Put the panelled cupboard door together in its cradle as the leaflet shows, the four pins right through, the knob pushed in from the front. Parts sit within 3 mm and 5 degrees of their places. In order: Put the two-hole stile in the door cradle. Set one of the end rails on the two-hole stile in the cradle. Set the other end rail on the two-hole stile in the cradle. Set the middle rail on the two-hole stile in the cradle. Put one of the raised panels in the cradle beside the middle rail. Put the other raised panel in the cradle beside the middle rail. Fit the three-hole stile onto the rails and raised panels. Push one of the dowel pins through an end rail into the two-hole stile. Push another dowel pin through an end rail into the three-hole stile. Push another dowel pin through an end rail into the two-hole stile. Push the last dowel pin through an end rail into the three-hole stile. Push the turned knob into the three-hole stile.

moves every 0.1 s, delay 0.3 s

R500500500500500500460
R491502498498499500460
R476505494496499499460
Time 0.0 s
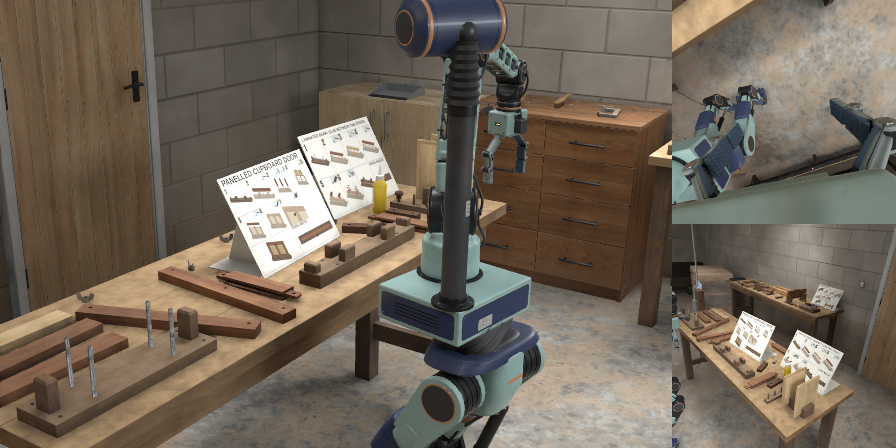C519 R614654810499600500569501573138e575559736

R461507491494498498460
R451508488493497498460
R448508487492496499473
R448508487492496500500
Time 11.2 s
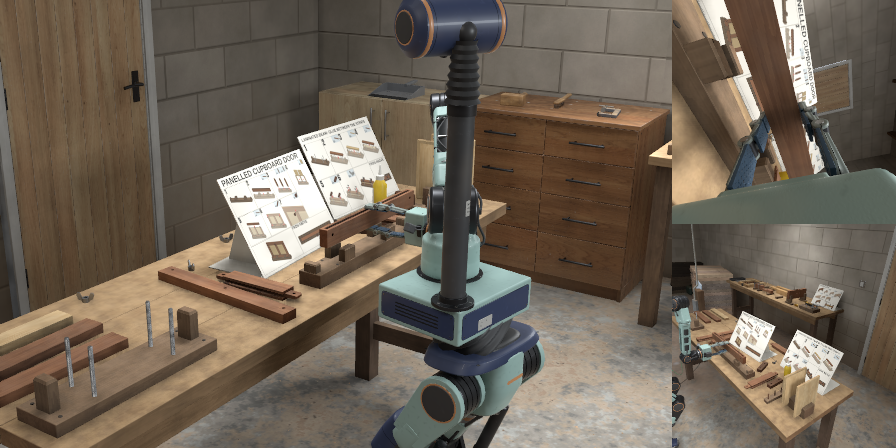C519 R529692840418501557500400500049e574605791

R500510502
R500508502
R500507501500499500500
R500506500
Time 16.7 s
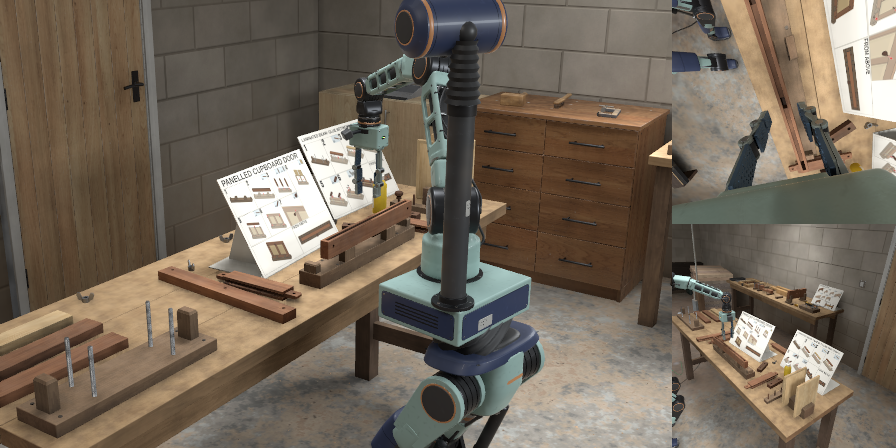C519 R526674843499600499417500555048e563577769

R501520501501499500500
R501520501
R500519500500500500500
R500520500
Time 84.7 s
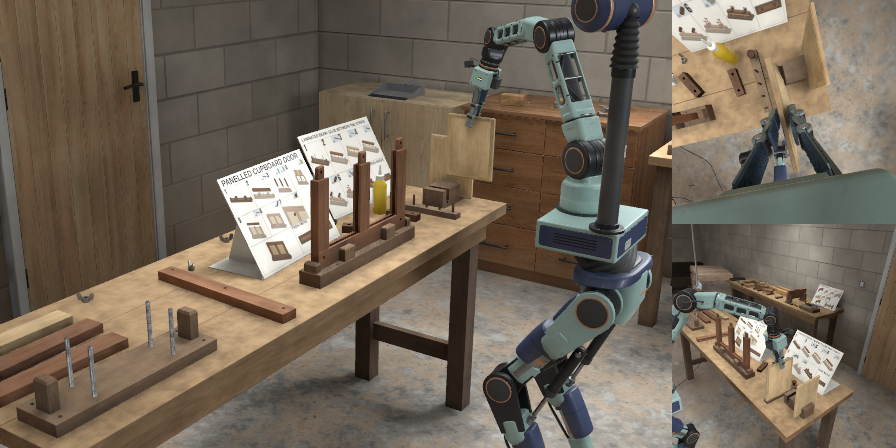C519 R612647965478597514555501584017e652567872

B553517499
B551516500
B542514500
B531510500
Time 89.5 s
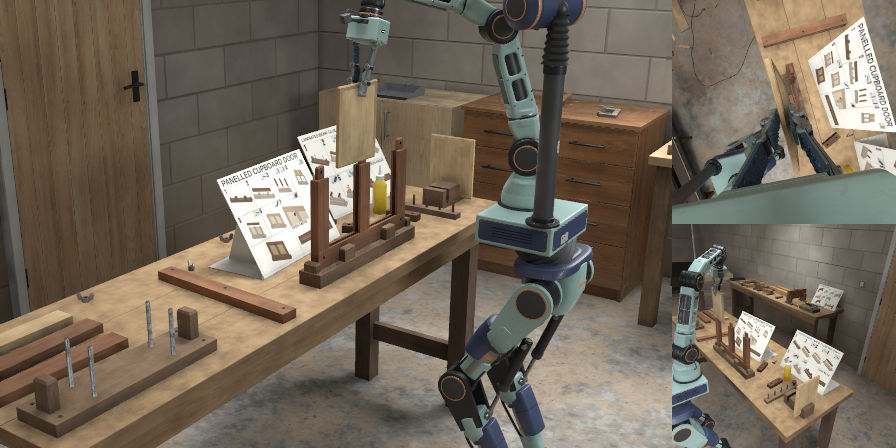C519 R518599819485597479418500557017e612558845

hold
hold
hold
R501499500
hold
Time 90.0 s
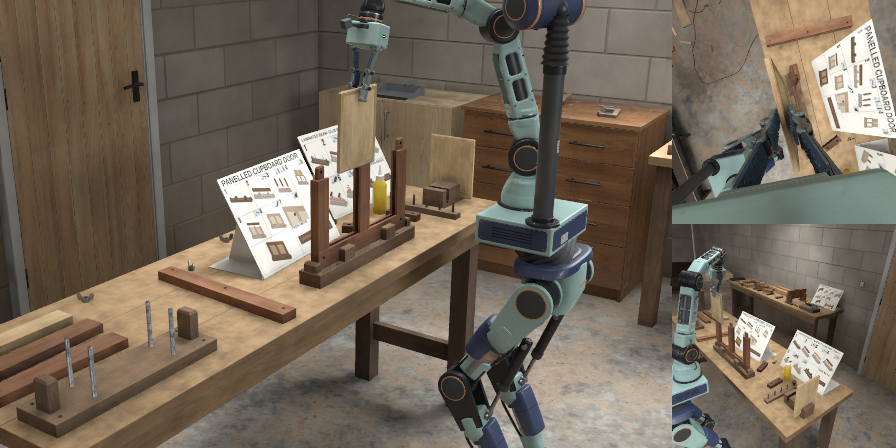C519 R519600819485597479417500556017e612558845

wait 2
R491499508500499499500
R482499514
R480501515499499499500
R486500511
R489499509
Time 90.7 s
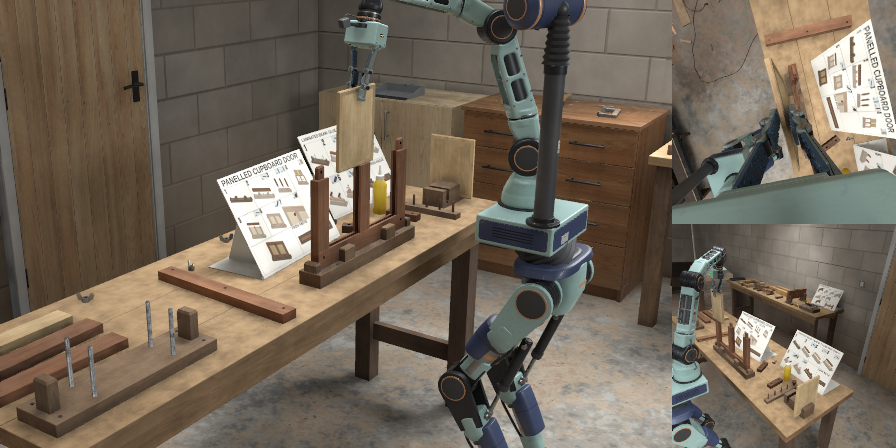C519 R515600822486597479417500555017e607560846

R490501508
R493505505
R498508502
R501509500
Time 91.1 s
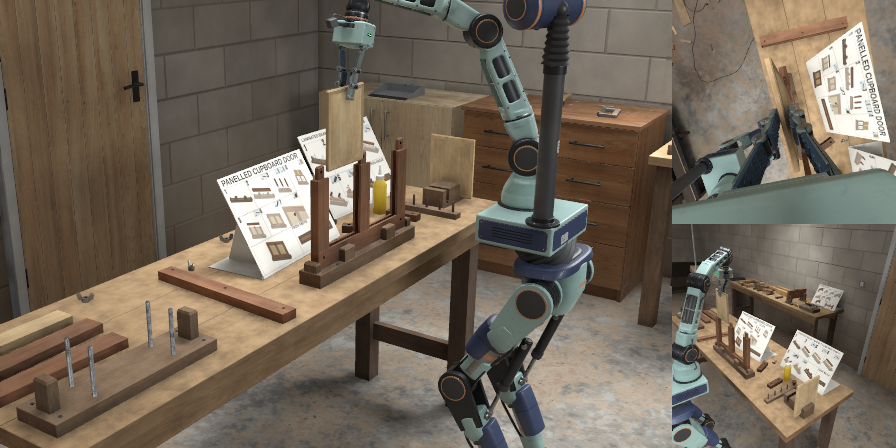C519 R509600826487597478416501554017e601562848

R501509499
R500509499
R500508500
R501504500
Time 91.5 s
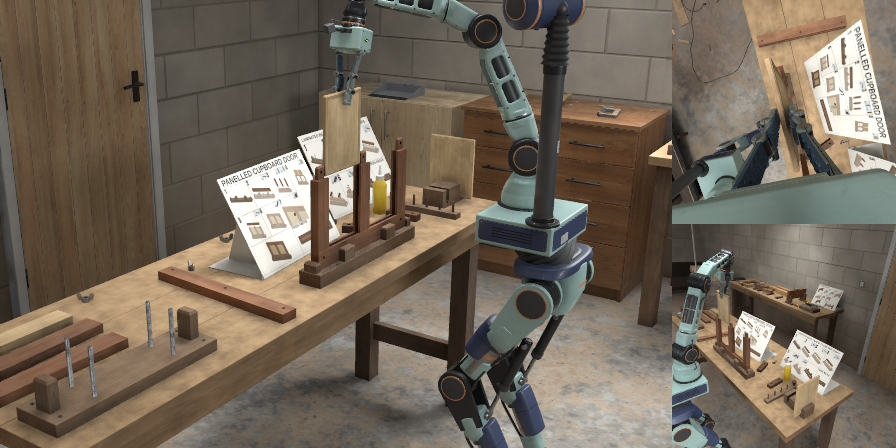C519 R508605826487597478416501555017e602562848

hold
hold
R500499500
R500501500
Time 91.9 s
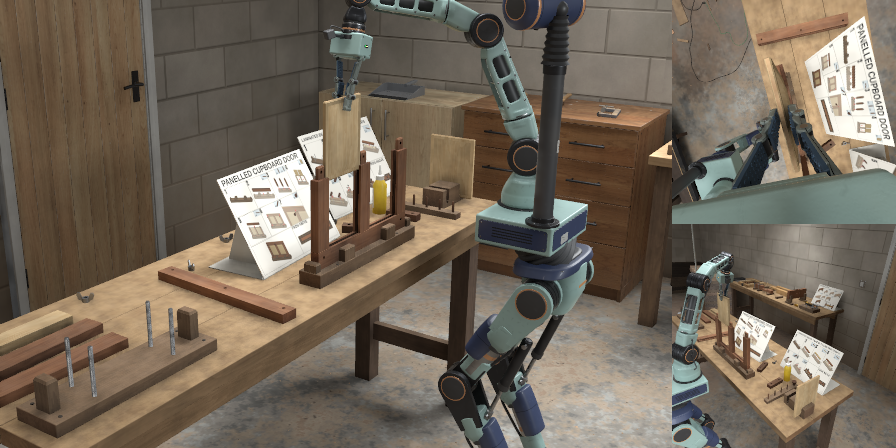C519 R508607826487597478416501555017e603562848

R500513500
R500525500
R500534501
R501537501
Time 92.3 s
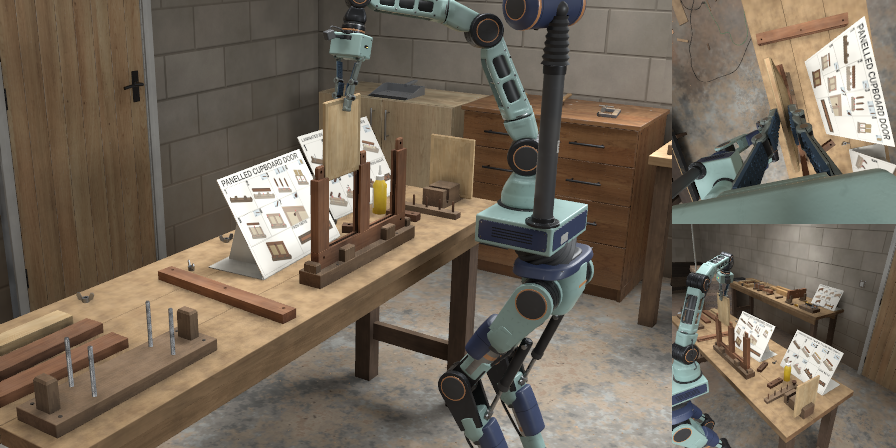C519 R508610826487597478416501555017e603561848

R501539501
R500538500
R500538500
R500538500
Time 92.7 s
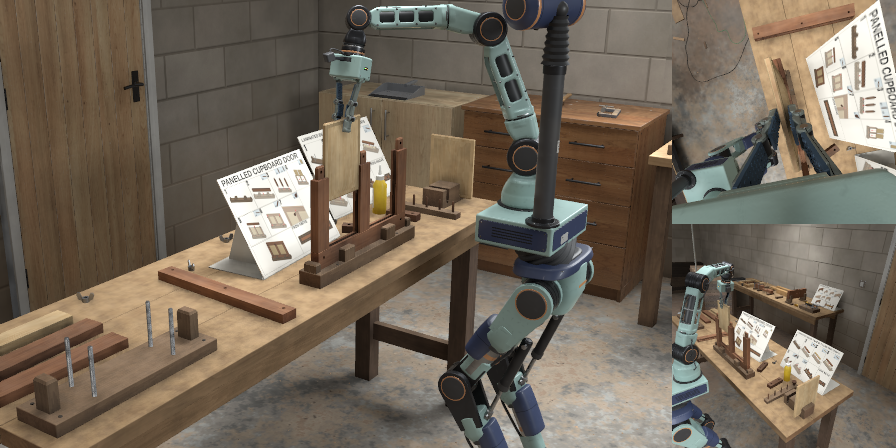C519 R508626826486596477416501555017e606561848

R501534501
R501529501
R500522500
R500516500
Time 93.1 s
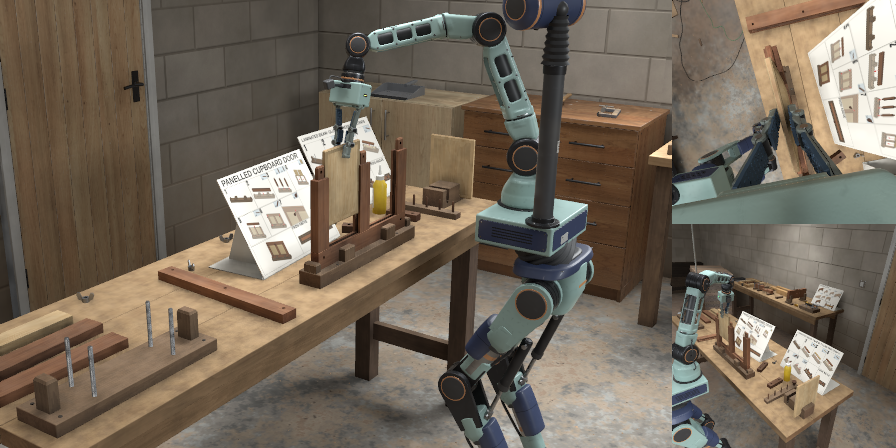C519 R508643826486597478416501555017e604561849

R501514500
R501513500
R500513500
R500513500
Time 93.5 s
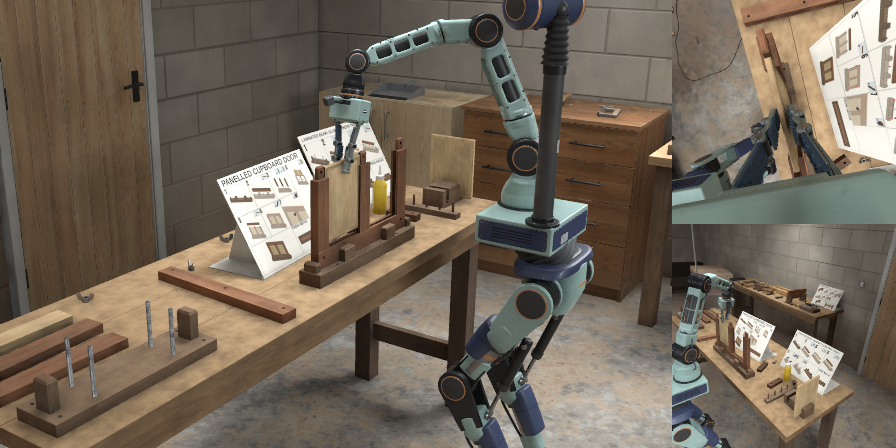C519 R508652826487597478416501555017e602562850

R500507500
hold
hold
R501506500500500499518
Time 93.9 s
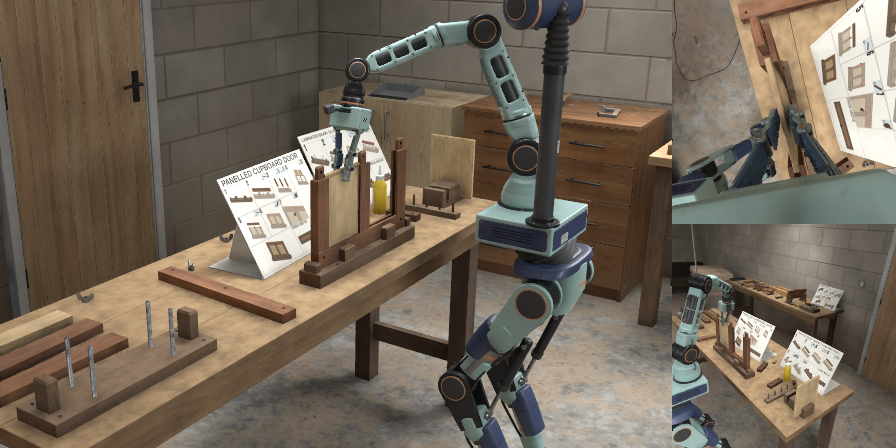C519 R508656826486596478416501555017e601562850

hold
R500503500
hold
hold
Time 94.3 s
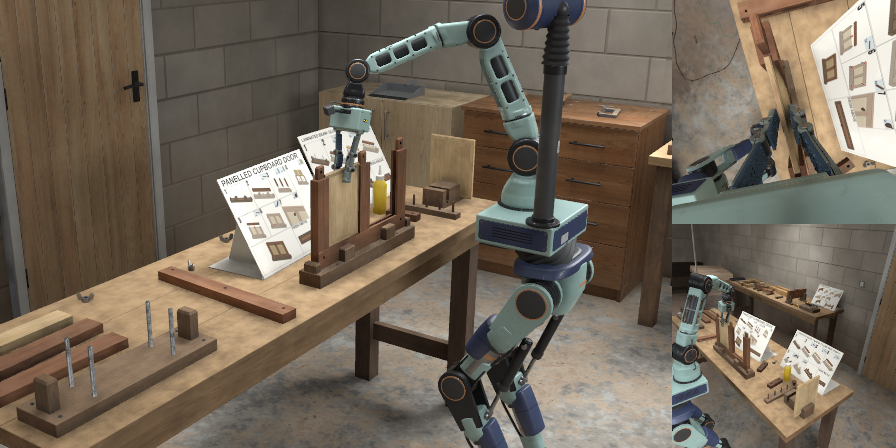C519 R508658826487597478416501555030e601563850

hold
R501492502
R503479505
R506469510
R508467514500502499500
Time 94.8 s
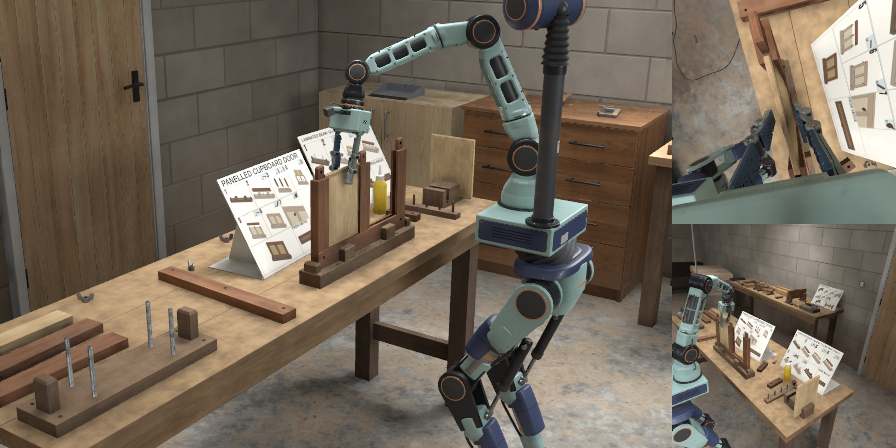C519 R508657826487597478416502555036e601562850

R511469520500504497509
R514470527500505497500
R517473534499507496500
R519478541500510495500
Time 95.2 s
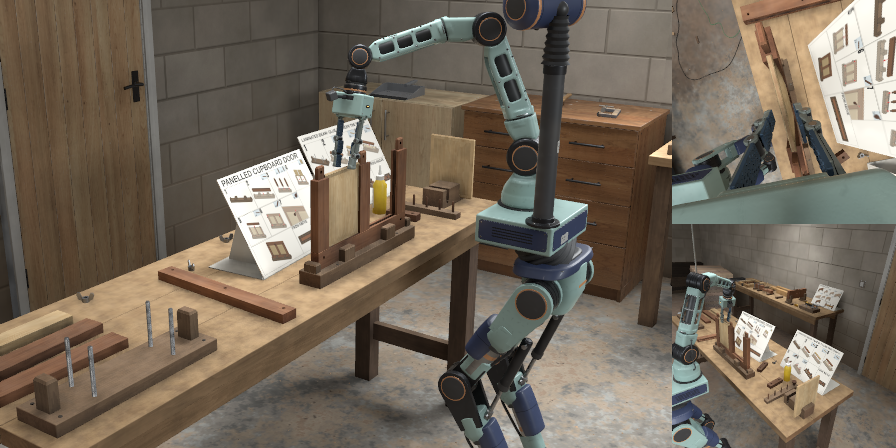C519 R511644831487597478418502557036e607560850

R519484546501512495500
R520490549501512495500
R520495551501512496500
R519498551502512496500
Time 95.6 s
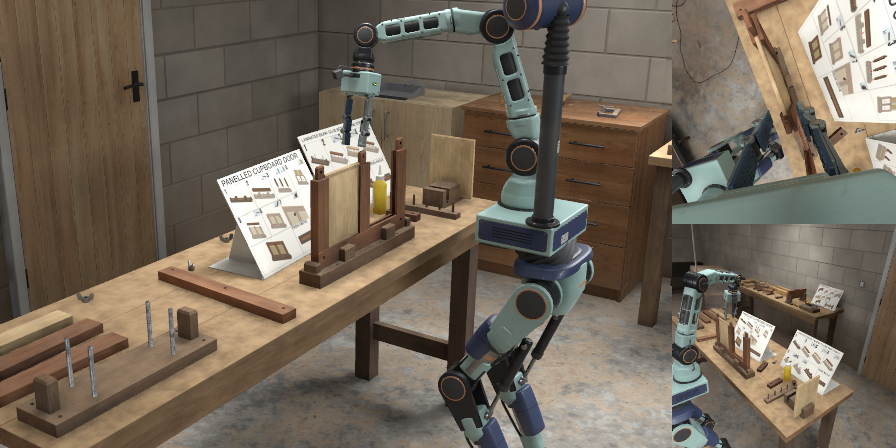C519 R518633847490597479426507567045e613558851

R519500550503512497500
R519502551504512498500
R520504550504512499500
R521506550504512499500
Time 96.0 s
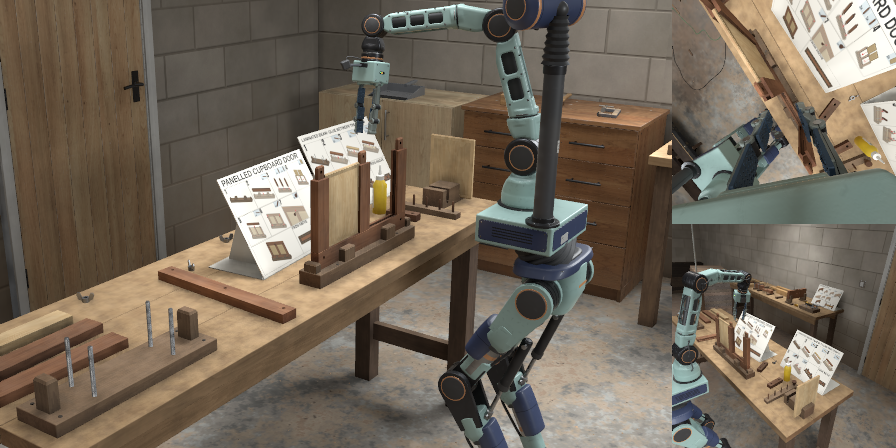C519 R526631870492598483440509579045e616558854

R522507549504512499500
R523507549504512500500
R524507548504513501500
R525508547504513501500
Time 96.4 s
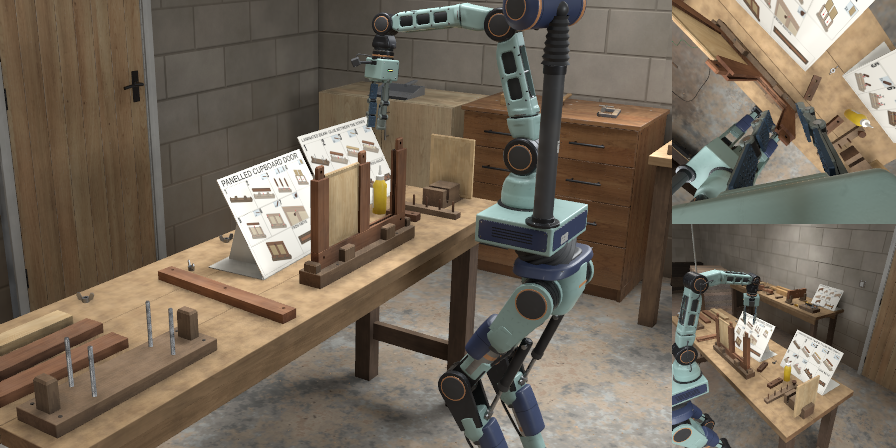C519 R535633892491599489456505589045e618558856

R526508546504512501500
R528508546504512501500
R529508545503513502500
R530508544503513502500
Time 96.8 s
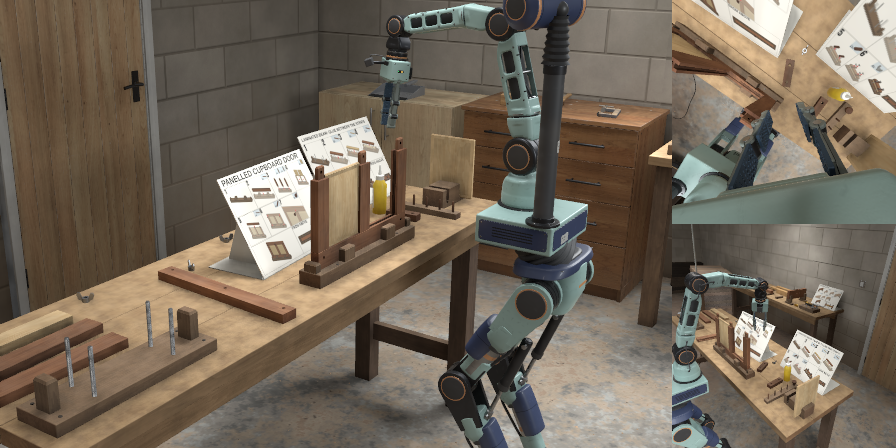C519 R545636913488599497473500596045e620558858

R530508543503513502500
R531507543503512502500
R532507543503512503500
R533507543502513503500
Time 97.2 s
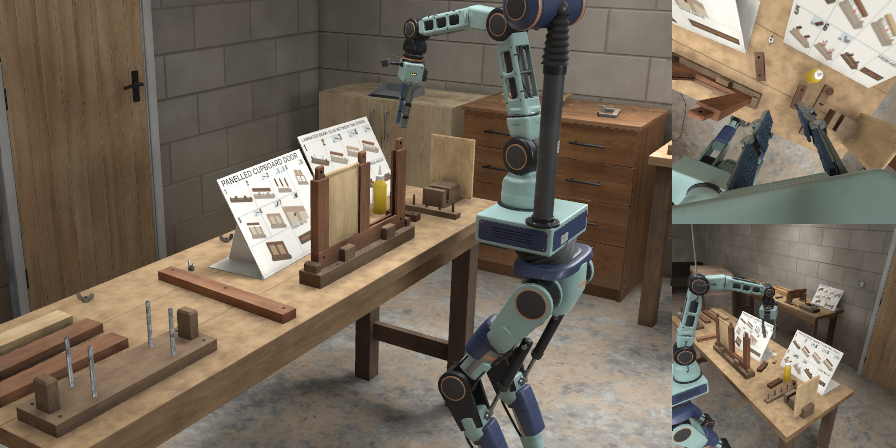C519 R558640933485599503493496600045e621558862

R534507543501513503500
R532507542501512503500
R532506542501512502500
R533506542501512502500
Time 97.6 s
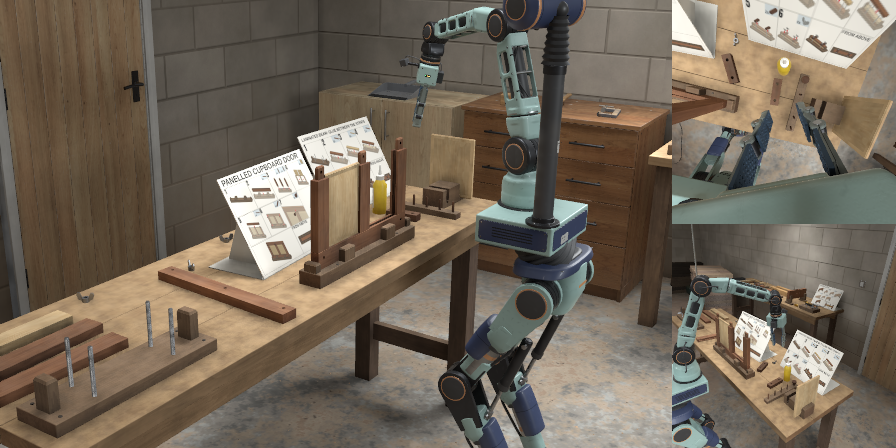C519 R572643952482598509512493599045e622560869

R532507543500512503500
R531507543500512503500
R531508543499512502500
R530509544499512502500
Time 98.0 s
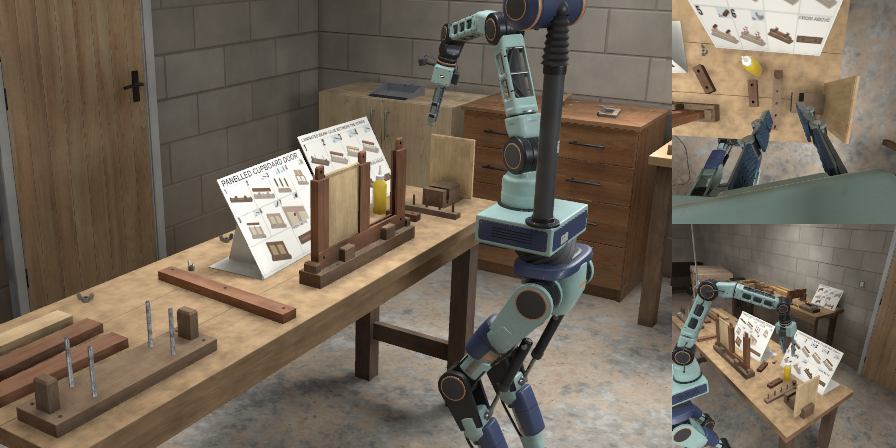C519 R586646971480597512530494595045e622565880

R528512543498512502500
R525514540498511502500
R517518529499507501500
R508522514501503501500
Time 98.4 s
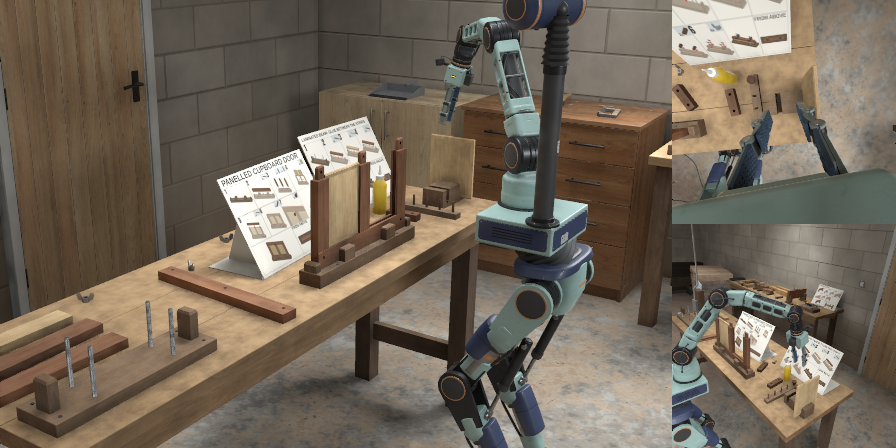C519 R599650991479597513547498588045e623574897

R502519504501501500500
hold
hold
hold
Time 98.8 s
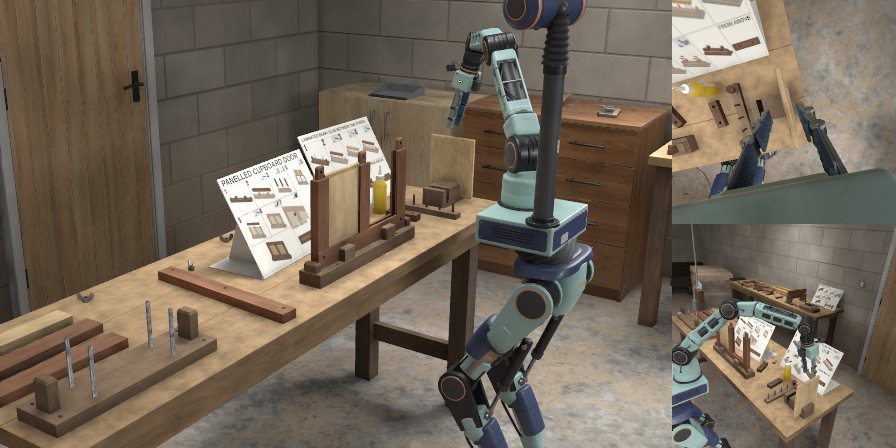C519 R605658999478597513555501584045e624581905

R500500499
R500507500
R499518501500501501500
R499524502e496505504
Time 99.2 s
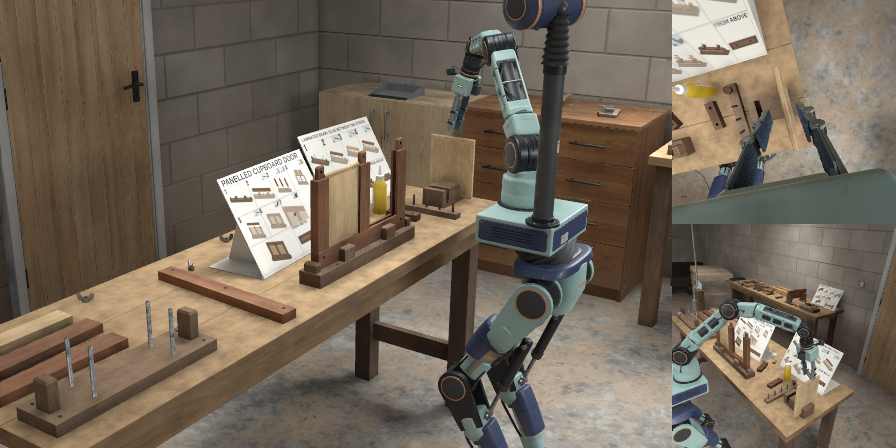C519 R605659999479597514555500584045e624581904

R500523502
R500520501
R501518500
R500514500
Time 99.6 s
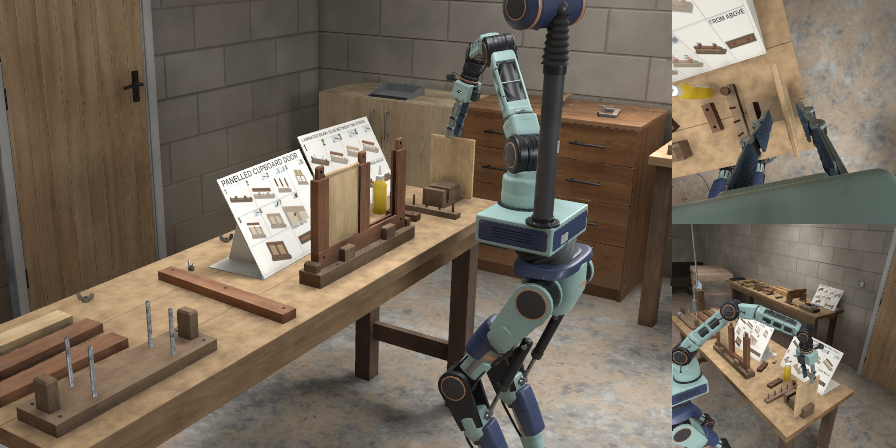C519 R605667999478597514556501583045e623583906

R500507500
hold
hold
R500499500500500500460
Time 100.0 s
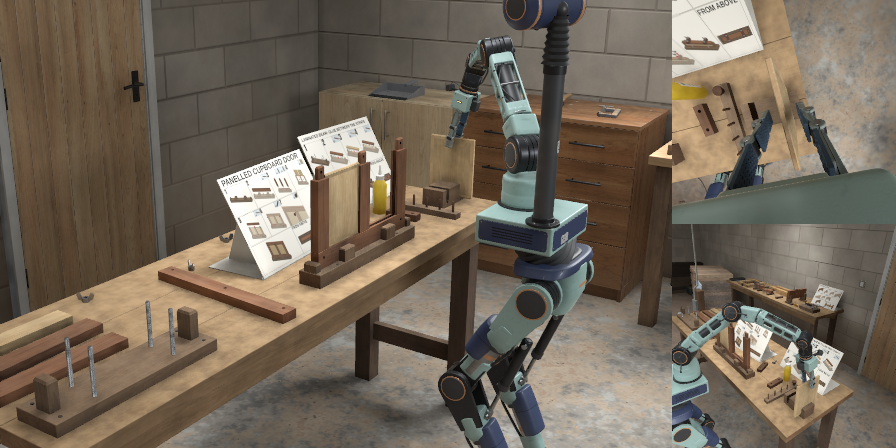C519 R605674999478597514556501583045e623584907

R500500500500500500460
R500500500500500500460
R500500500500500500468
hold
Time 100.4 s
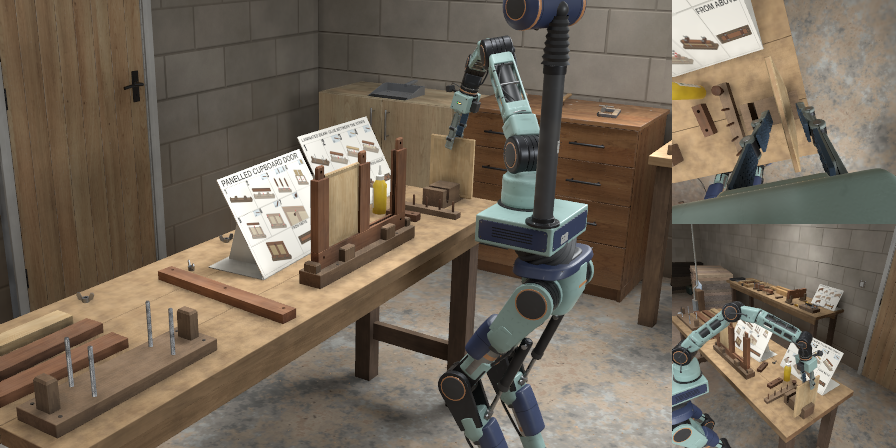C519 R605674999478597514556501583038e623584907

hold
hold
hold
R500489500
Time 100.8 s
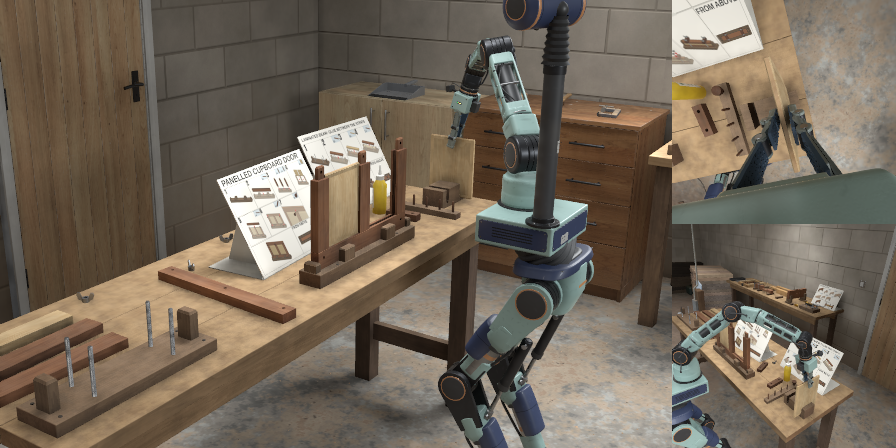C519 R605674999478597514556501583017e623584907

R500478500
R500465500
R500457499501501500500
R501451495500505500500
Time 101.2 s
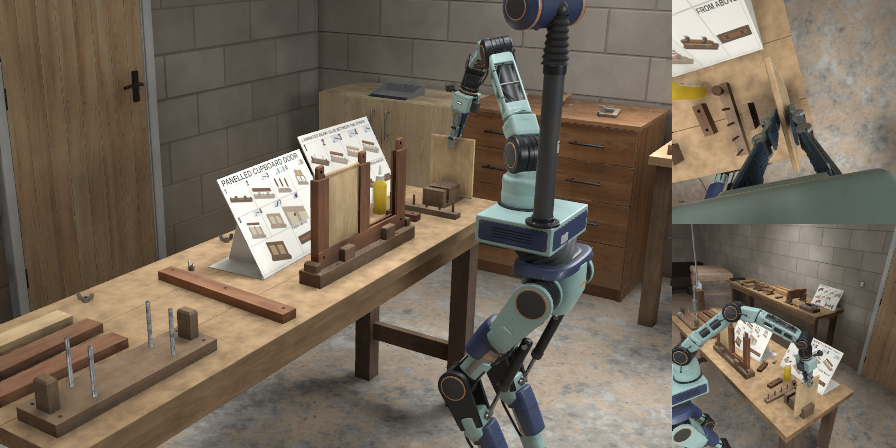C519 R605671999478597513556501583017e623583906

R501448490499509499500
R502454485499513499500
R501462481498517499500
R502470479498518499500
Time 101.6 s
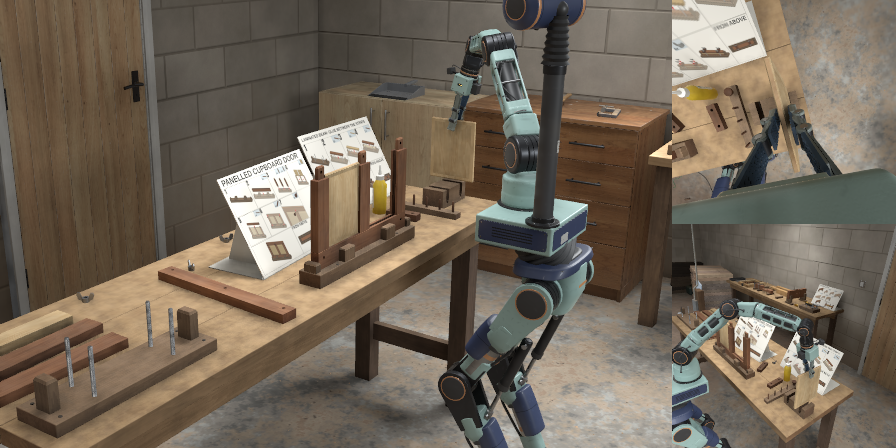C519 R605653999479597514560501580017e623579902

R502475480498518499500
R502477479498519499500
R502478479499519499500
R503478480499519499500
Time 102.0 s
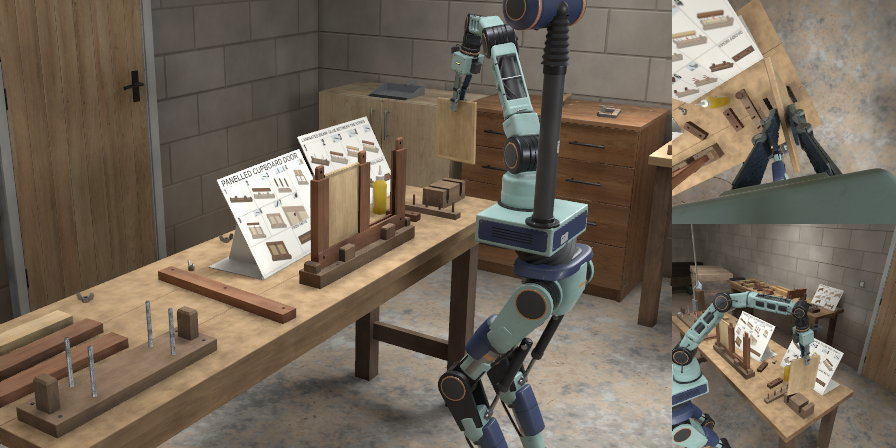C519 R606637992485598516578501563017e621571892

R503477480499519499500
R503477480499518499500
R502477479500518499500
R502477479500519500500
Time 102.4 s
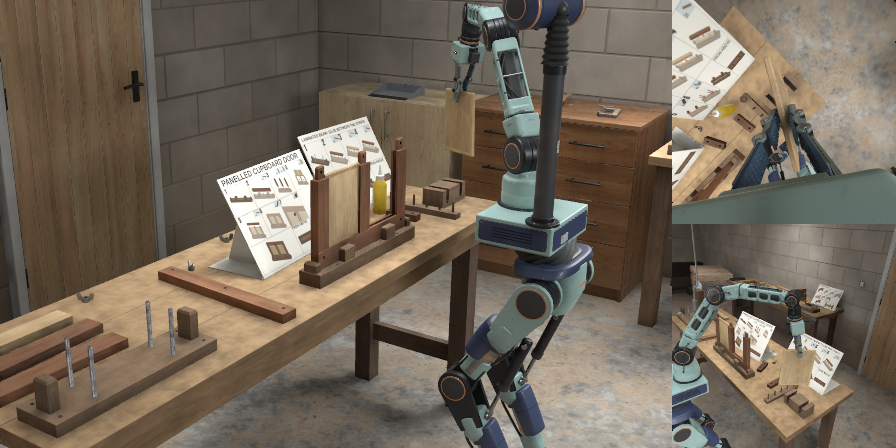C519 R607628983492598518593501537017e620566883

R502478479500519500500
R502477480501519499500
R502477479501519499500
R502477479501518500500
